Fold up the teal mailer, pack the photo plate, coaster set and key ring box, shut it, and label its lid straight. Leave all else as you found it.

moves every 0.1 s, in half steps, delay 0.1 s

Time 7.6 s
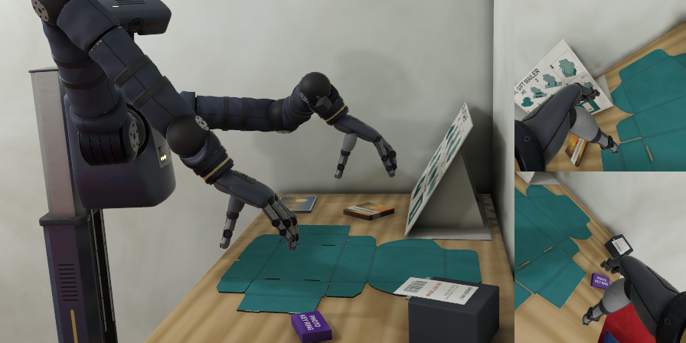C511 R495584535500600500599500490096t515488623i521606624m504606625r487607622l472604602e420476544 L557577628500600500401500510096t515512623i521394624m504394625r487393622l472396602e517553707

hold
R500494500e500494500 L500494500
R500480500e500480500 L500480500e500480500
R500464500e500466500 L500464500e500466500
R498458500e500458500 L498458500e500458500
R498462500e500462496 L498462500e500460502
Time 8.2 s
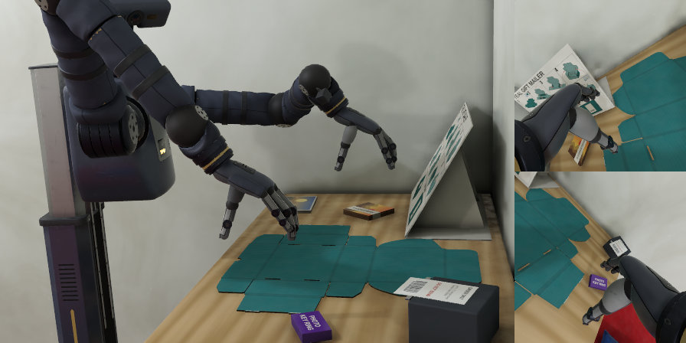C511 R495579535500600500599500490096t515488623i521606624m504606625r487607622l472604602e420471544 L557572628500600500401500510096t515512623i521394624m504394625r487393622l472396602e517549707

R500474500e500474496 L500472502e500472502
Re500490498
hold
hold
L500498500
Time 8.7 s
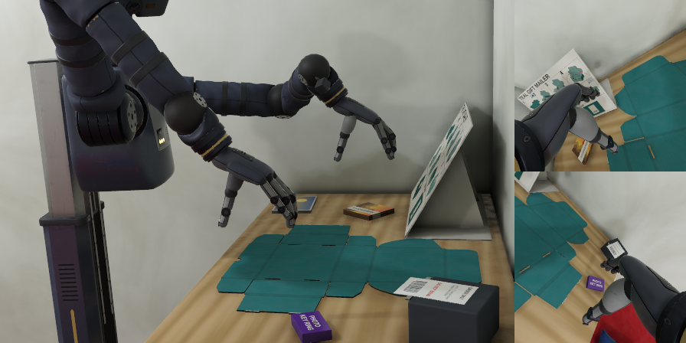C511 R495574535500600500599500490096t515488623i521606624m504606625r487607622l472604602e420466543 L557568628500600500401500510096t515512623i521394624m504394625r487393622l472396602e517543707

hold
B499500502
R500498500 B493500512
B484500528
R496496504 L496498504 B474499545
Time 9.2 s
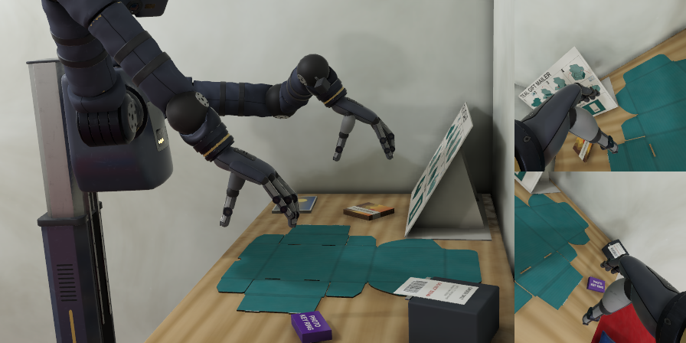C511 R496575537500600500600500492096t515488623i521606624m504606625r487607622l472604602e420466544 L556568631500600500400500508096t515512623i521394624m504394625r487393622l472396602e515543708

R495496507 B467498557
L495496507 B463498564
R500498502 B462498565
B463498563
B468498556
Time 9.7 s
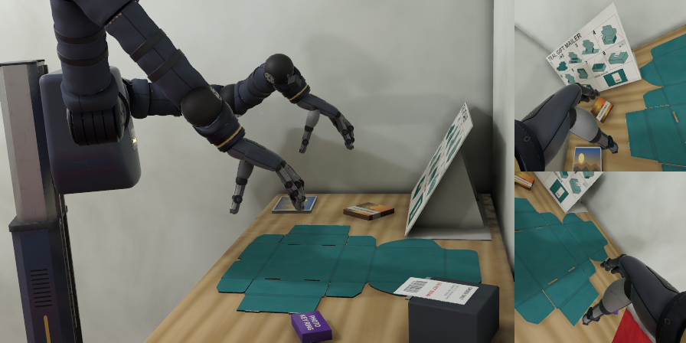C511 R500574560500600500599500514096t515488623i521606624m504606625r487607622l472604602e425466548 L537567665500600500401500486096t515512623i521394624m504394625r487393622l472396602e482543729

R500500498 B475499543
B484499526
L504502496 B493500508
R504504496 B496500492
B492500476
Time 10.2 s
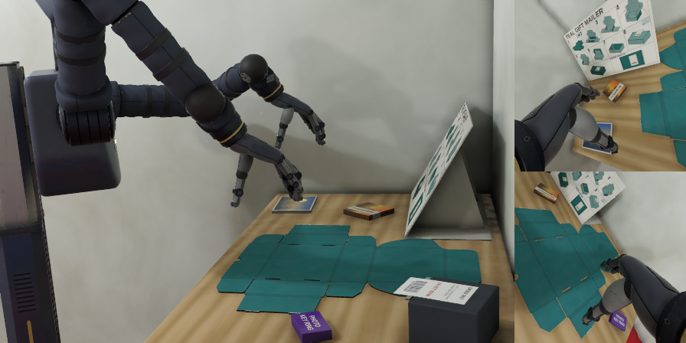C511 R499574570500600500597500525096t515488623i521606624m504606625r487607622l472604602e427465552 L524567679500600500403500475096t515512623i521394624m504394625r487393622l472396602e459543739

R498500496 L500500496 B486500463
R489496495 B480501450
L493494495 B476501439
B473501432
B472502429
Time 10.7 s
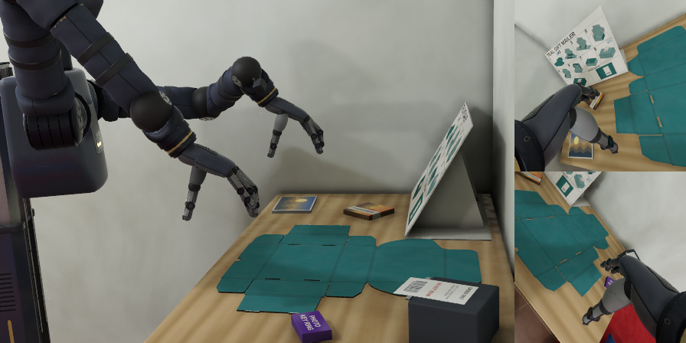C511 R474574549500600500600500508096t515488623i521606624m504606625r487607622l472604602e403465544 L518567651500600500400500492096t515512623i521394624m504394625r487393622l472396602e464543724

B471502427
R498498500 B472502430
B474501436
B478501444
R504500504 B482501455
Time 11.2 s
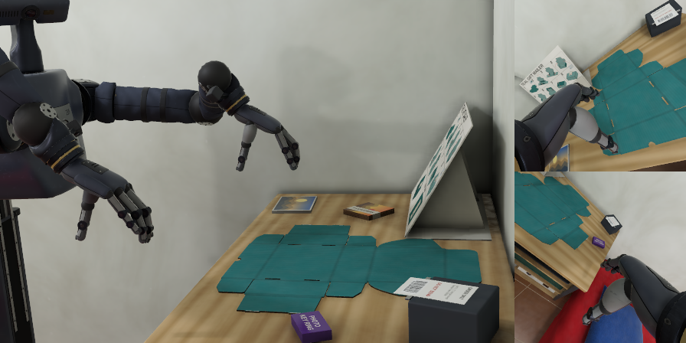C511 R431574526500600500598500482096t515488623i521606624m504606625r487607622l472604602e361465540 L500567614500600500402500518096t515512623i521394624m504394625r487393622l472396602e466543697

B487500468
L504502504 B493500484
R504500504 L505502506
hold
hold
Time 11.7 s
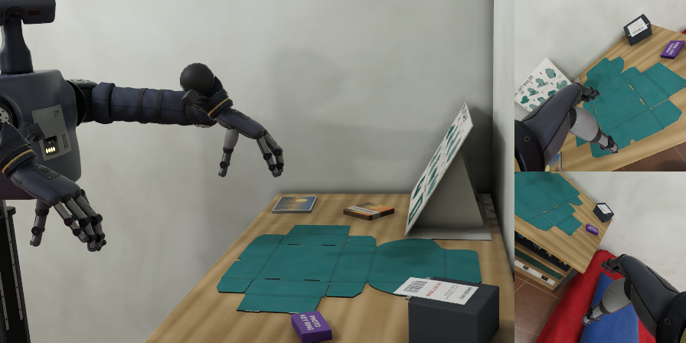C511 R417574522500600500597500474096t515488623i521606624m504606625r487607622l472604602e344466542 L492567603500600500403500526096t515512623i521394624m504394625r487393622l472396602e465543687

hold
hold
hold
R502500498
R503498492500502498500
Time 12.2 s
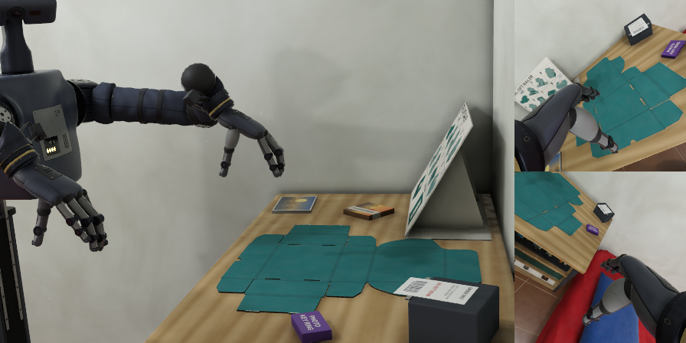C511 R417574522500600500597500474096t515488623i521606624m504606625r487607622l472604602e344466542 L493567604500600500403500526096t515512623i521394624m504394625r487393622l472396602e465543688

R505496484499504494500
R504492474497506492500
R505492465497508490500
R508492459497512488500
R510492453499514486500
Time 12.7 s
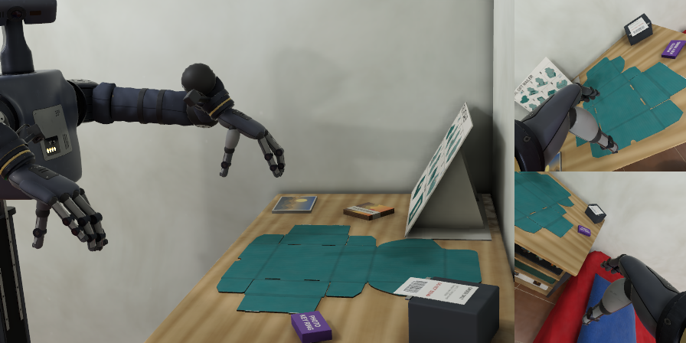C511 R419573515507600498595493469096t515488623i521606624m504606625r487607622l472604602e340469538 L493567604500600500403500526096t515512623i521394624m504394625r487393622l472396602e465543688

R509496447499514486500
R509498443499514484500e450562458
R511504441499516484500e447574453
R513510441501518486500e457582452
R517518444503518488500e466588453
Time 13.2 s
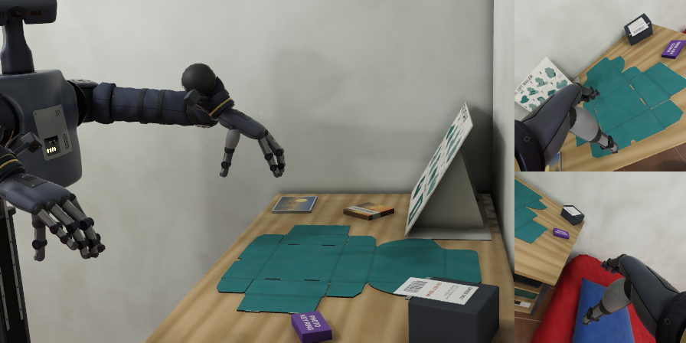C511 R422572500520598496587480456096t515488623i521606624m504606625r487607622l472604602e328483528 L493567604500600500403500526096t515512623i521394624m504394625r487393622l472396602e465543688

R523526450505516489500e476596454
R530532457507514491500e488600455
R541538466509512491500e500604456
R552542477509508493500e518612456
R565544490510504497500e535608461
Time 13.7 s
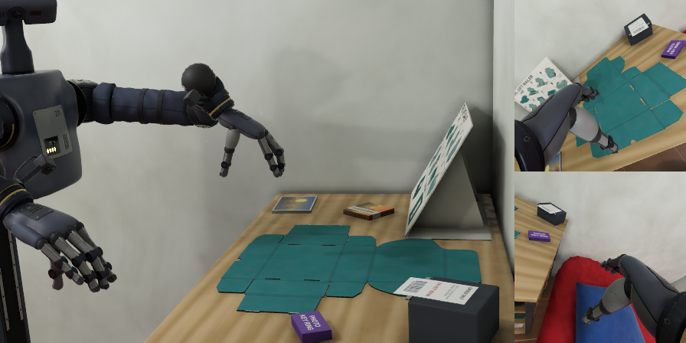C511 R431581488529596500579476443096t515488623i521606624m504606625r487607622l472604602e323509516 L493567604500600500403500526096t515512623i521394624m504394625r487393622l472396602e465543688

R579542505510500501500e553600465
R588540520508496503500e570590471
R597532533508492503500e582582478
R603528547507488505500e595568483
R608518558505484508500e606554492
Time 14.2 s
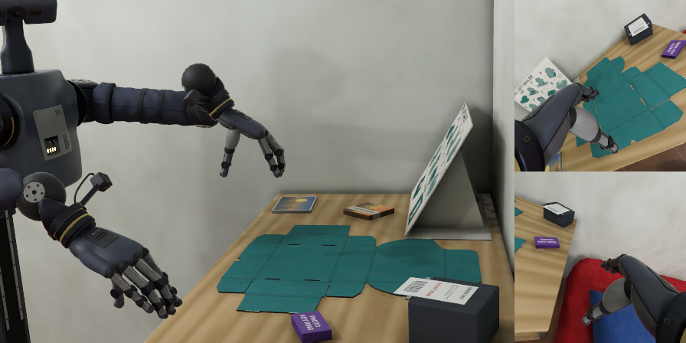C511 R454592493526596510581484444096t515488623i521606624m504606625r487607622l472604602e339535507 L493567604500600500403500526096t515512623i521394624m504394625r487393622l472396602e465543688

R611510568501480510500e614538500
R605510577499476512500e615524507
R600502581497474514500e614512516
R592500582493472515500e615502524
R584498583491472515500e609492530
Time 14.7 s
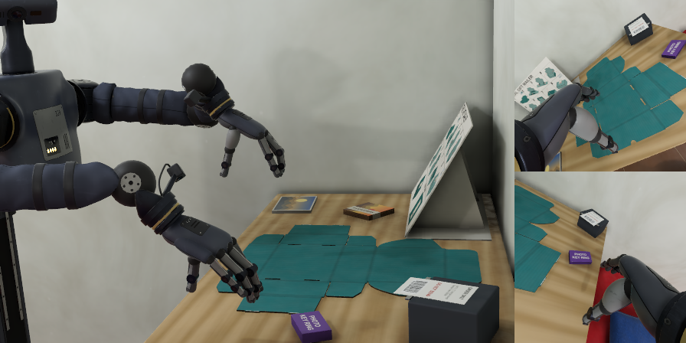C511 R482595513512598515593494463096t515488623i521606624m504606625r487607622l472604602e370545508 L493567604500600500403500526096t515512623i521394624m504394625r487393622l472396602e465543688

R574494580489472513500e597482533
R565490574487472513500e592476538
R558486567485472511500e584472540
R552480560485474509500e574470541
R545478552485478509500e566464542
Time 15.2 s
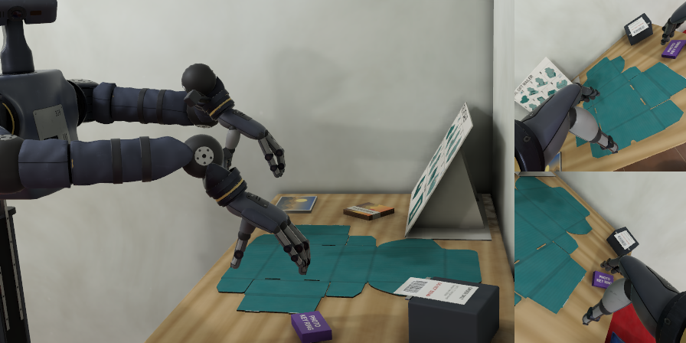C511 R501592533496600504599504489096t515488623i521606624m504606625r487607622l472604602e397540518 L493568604500600500403500526096t515512623i521394624m504394625r487393622l472396602e465543688

R538476547485480507500e558468541
R532474541484484505500e547472536
R527476534486486505500e537472535 Le500498502
R522478526490488503500e531474529
R516482521492490503500
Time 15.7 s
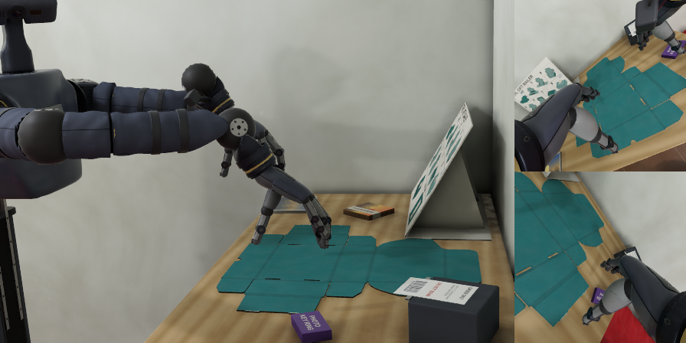C511 R510586543490599490599511505096t515488623i521606624m504606625r487607622l472604602e412531528 L493568604500600500403500526096t515512623i521394624m504394625r487393622l472396602e465543688

R511484515494494503500
R507490509496496500500
hold
hold
hold
hold
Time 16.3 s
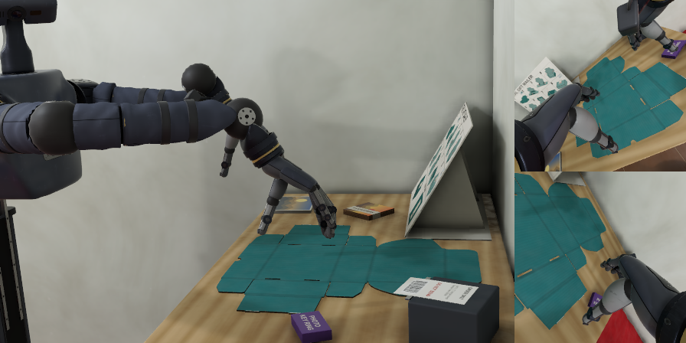C511 R512583546489598485599512509096t515488623i521606624m504606625r487607622l472604602e415529532 L493567604500600500403500526096t515512623i521394624m504394625r487393622l472396602e465543688

R498530502 L531514533504506502500
R496558504 L562530565506514501500
R498570504e502528500 L576536579506516501500
R499568506e506524503 L574536580508516503500
R496568504e507526505 L571534578508514503500
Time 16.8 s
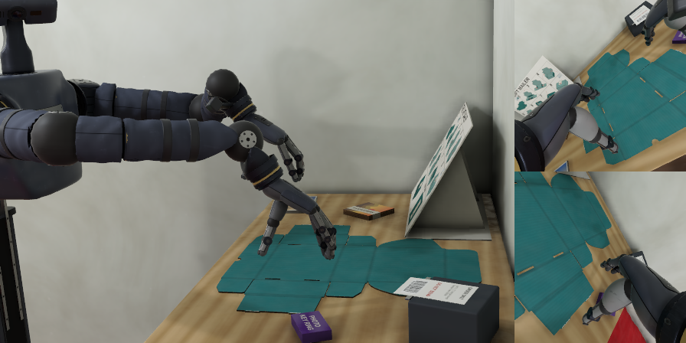C511 R511595547489598485599512509096t515488623i521606624m504606625r487607622l472604602e415533532 L506574617499600505406497535096t515512623i521394624m504394625r487393622l472396602e465545698

R496564502500500500500 L571534576506516501500
R498538500 L571534578506516501500
L571536578508514501500
L573534578508514501500
L571534576508516501500
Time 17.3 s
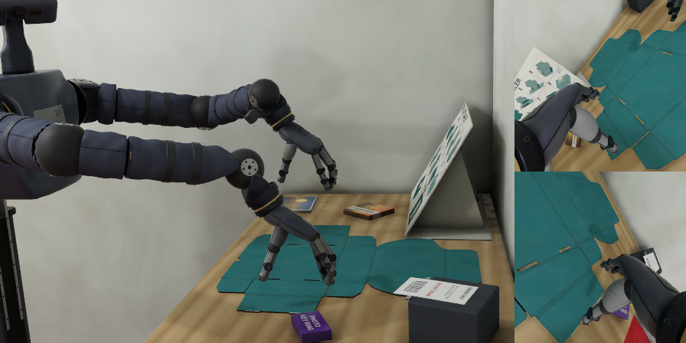C511 R511606547489598485599512509096t515488623i521606624m504606625r487607622l472604602e416538533 L525583638498599513412492547096t515512623i521394624m504394625r487393622l472396602e464548711

L571534576508516501500
R500500500 L567536570506514501500
L538550543504508500500e496510504
L509562513e494520505
L494568497e494528501
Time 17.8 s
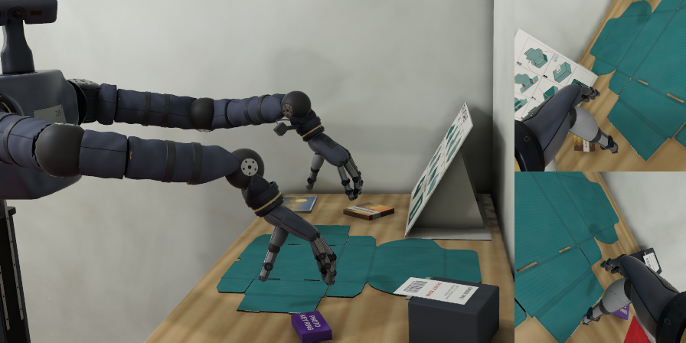C511 R511606547489598485599512509096t515488623i521606624m504606625r487607622l472604602e416538533 L540595655498598518418488556096t515512623i521394624m504394625r487393622l472396602e463549713

L493562495
L496540496
hold
hold
L498498500
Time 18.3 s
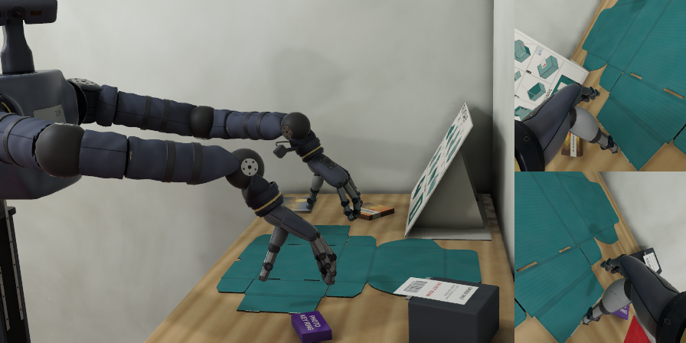C511 R511606547489598485599512509096t515488623i521606624m504606625r487607622l472604602e416538533 L539606654498598518418488556096t515512623i521394624m504394625r487393622l472396602e462555713

hold
hold
R500520500 L500518498500502500500
R498538498 L502536498
R498538498 L500538498
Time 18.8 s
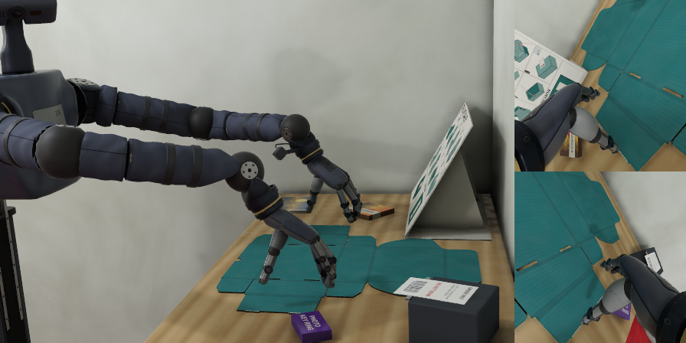C511 R511609547489598485599512509096t515488623i521606624m504606625r487607622l472604602e416539534 L539608654498598518419488557096t515512623i521394624m504394625r487393622l472396602e461555713

R500524500498500500500 L498528498
R498518502 L498520498
R496514504 L496516498
R498510502
L498504500
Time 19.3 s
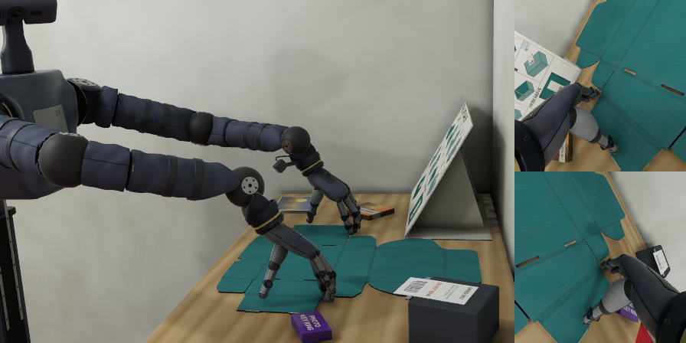C511 R510614548489598484599512509096t515488623i521606624m503606625r487607622l472604602e417543535 L539614653499598518419488557096t515512623i521394624m503394625r487393622l472396602e461559712

hold
L500504500500500502500
hold
R496504500
R480504502500502502500m501500500 L488504499500502502500
R462504503500504502500 L474504500500504502500m501500501
R446504505500504502500 L462504501502504502500
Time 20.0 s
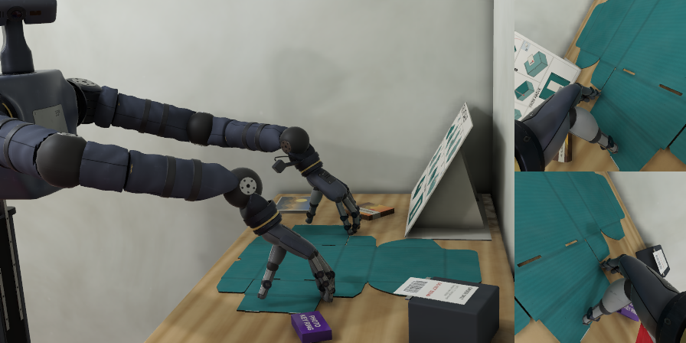C511 R509615548490598484599512508096t515488623i521606624m503608625r487607622l472604602e416542533 L538614653499598518419489557096t515512623i521394624m503393625r487393622l472396602e460559713

R438504506500504502500m501497501e464484463 L454504502502504502500m502503501
R434504508 L446504505500504502500
R431502510500502504500 L441504509500504502500m502504500
R429502517m501497501 L435504516
R434504520 L434504522m501503500e481498552
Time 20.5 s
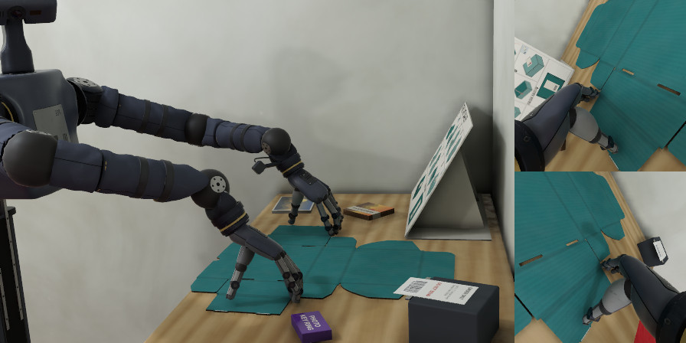C511 R493615550490598485599511505096t515488623i521606624m504608625r487607622l472604602e405539523 L526614654500598518421490560096t515512623i521394624m505393625r487393622l472396602e457561723

R440504522500498502500m500497501 L432504526502498504500
R448504521502496504500i500499500 L434502528502496504500m500502501
R454504522502496504500m500497501e481492488 L438502528500494504500i501501501m499502501
R458504522500496504500 L444504527
R459504518 L448504523
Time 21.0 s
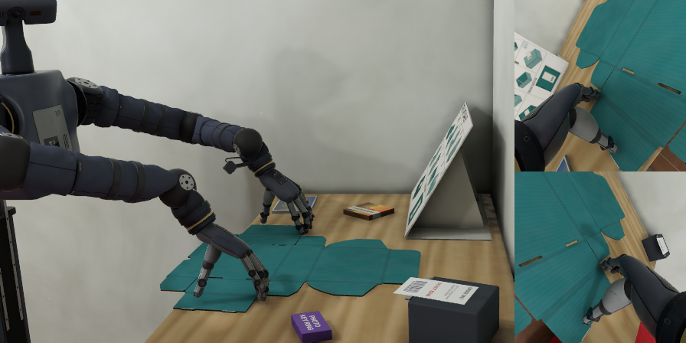C511 R479614555490598485599511507096t515488623i521606624m504607625r487607622l472604602e396538517 L508614661500598518419489558096t515512623i521394624m505394625r487393622l472396602e450561737

R461504514500498502500m501497501 L455504516502498504500
R475504508500498502500 L473504509
Li500499500m500501501
R498504500m501498500 Li499499500
L500504502
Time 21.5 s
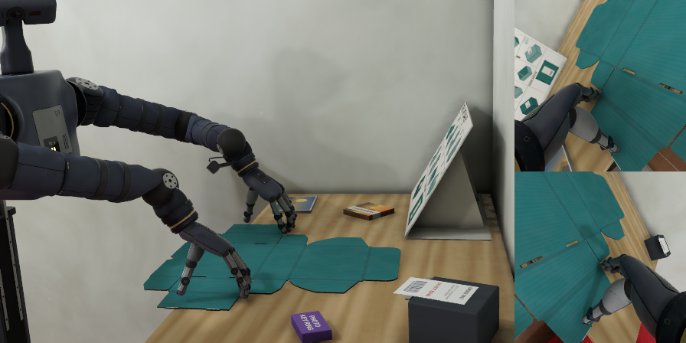C511 R471614558490598485599511509096t515488623i521606624m504606626r487607622l472604602e393538515 L500614664499598518419489557096t515512623i522395625m504394625r487393622l472396602e446561743

R498500500 L500500502
R494478501 L500478502
R487456507500500500500t500503501i500495502m500496500r500497500l500498501 L499456494500504502500m500501500
R467460539503506486500t500505501i500495502m499500500 L494460458494524501500m500499499
R448480571503512470500t500512503i500489502m499498500r500493500l500495503 L487482419490548503500
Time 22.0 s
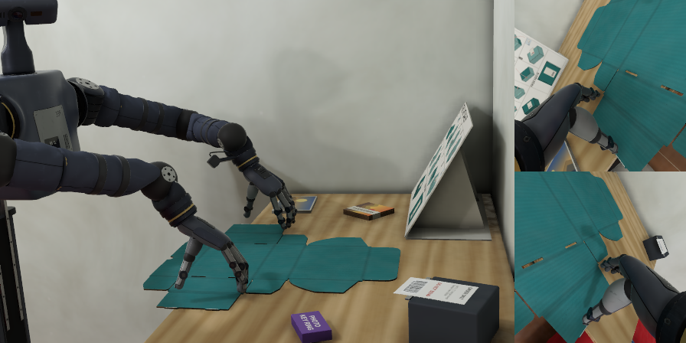C511 R470610559490598485599512509096t515488623i521605624m505603626r487606622l472604603e391536514 L500610664498598518420488558096t515512623i521396625m504395626r487393622l472396602e447559743

R438494590504514461500t500504500i500496500m500496499r500495500l500499501 L485496399488560505500e530502451
R437500598506514459500t500511502i500497501m500497500r500495500l500496502 L486502395486562505500
R437500602506514457500t500499499i500501499m500498500l500499501e528564522 L486502395486562503500
R435498602506514455500t500501499i500498499m500495500r500495500l500495502e546580542 L486502395486564503500
R435500602508514455500t500499499i500494499r500495500l500496502e558598563 L486502397486562503500
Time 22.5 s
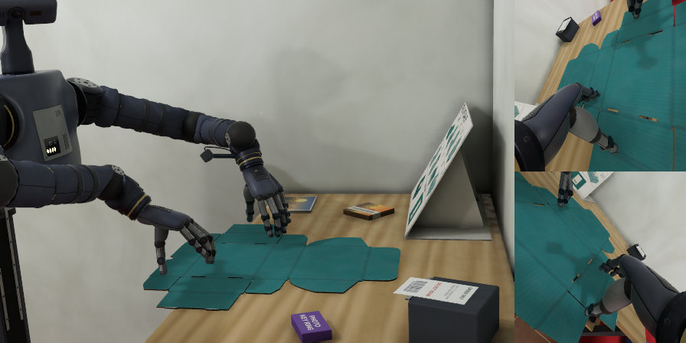C511 R455607582522597488597477496083t515500626i521597627m504600625r488598622l472598606e391547515 L496608638501600508460494592096t515512623i521396625m504394625r487393622l472396602e454561729

R437504598508514457500t500503500i500497500m500495500r500495500l500497501e560612583 L487504405486556503500
R447520575504510461500t500504500i500496500m500495500r500495500l501496502e534610581 L493516440490536503500
R456540550501506466500t500504500i500497500m500495500r500497500e494604561 L498528480
R470554527497504472500t500502500i500501500m500499500e467584537 L498534502
R487556509496502478500t500510500i500496500m500497500e457560518 L498534504
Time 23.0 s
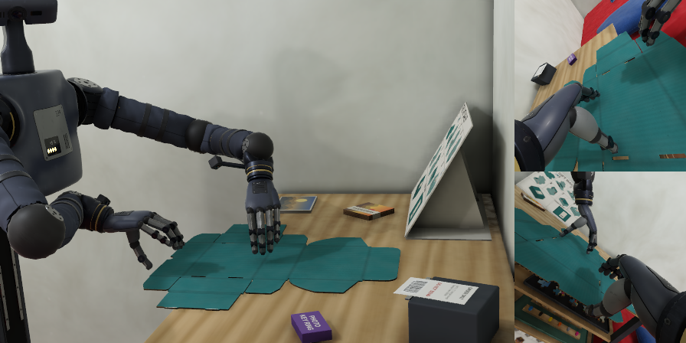C511 R442610604555582489581443485073t515503625i521590626m504591625r488590622l473591608e400575533 L494611618499600498499502600096t515512623i521396625m504394625r487393622l472396602e458565712

R510546497497500484500t500501500i500499500m500499500e462536503 L500530500
R527530491t500506500i500496500m500497500e472518497 L500526498
R537510491500498496500t500496500i500501500m499500500 L500530502
R539498490m499500500 L500538504
R528496493m500501500 L500538504t500497501m500498501
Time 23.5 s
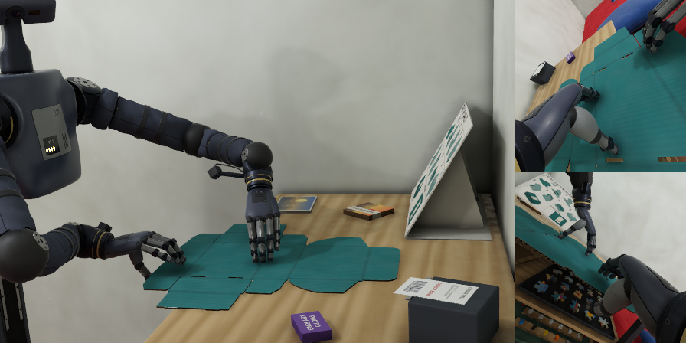C511 R445619604566574486573433486065t515508625i521588626m504589625r488590622l473591608e392583534 L493616618501600496499504600096t515515622i521396625m504395624r487393622l472396602e457567712

L500538504
R506502497 Lt500495502m499496502
Lt500494502
Lt500493502
Lm499495501
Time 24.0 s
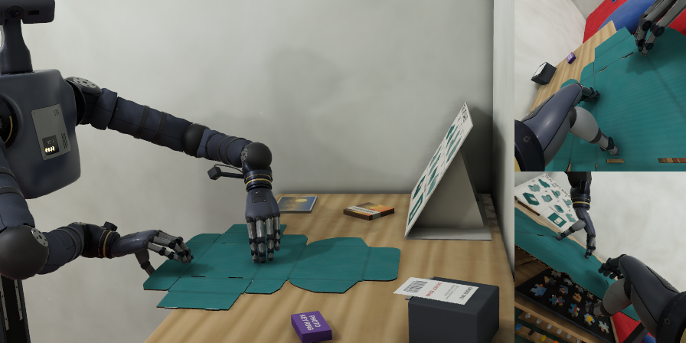C511 R448618603566574487573433486070t515504625i521589626m504589625r488590622l473591608e392582534 L494616618501600495499505600096t515515622i521396625m505396625r487393622l472396602e457567712

R508504497 Lt500493502m498495501
R510506495 Lt500492503m498494501
hold
Lt500491503
Lm498493500
